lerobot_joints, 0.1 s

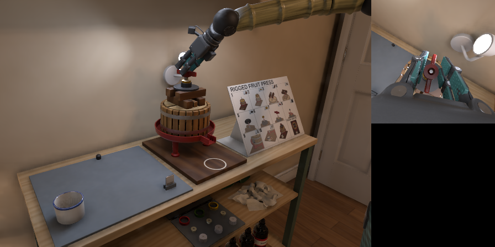R joints 144 44 41 105 85 47 59, 860 -272 1091, 70 1 -71, 2 -100 0, 34. Torso joints 498. Camera 227 542 1274, 56 -74 -37, -79 -62 3
{"j1.pos": 143.6, "j2.pos": 43.8, "j3.pos": 41.4, "j4.pos": 105.3, "j5.pos": 85.4, "j6.pos": 47.2, "j7.pos": 59.4, "grip.pos": 30, "t1.pos": 498.2}

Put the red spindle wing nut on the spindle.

{"j1.pos": 144.1, "j2.pos": 40.6, "j3.pos": 40.2, "j4.pos": 105.2, "j5.pos": 83.2, "j6.pos": 51.2, "j7.pos": 69.9, "grip.pos": 20, "t1.pos": 498.0}
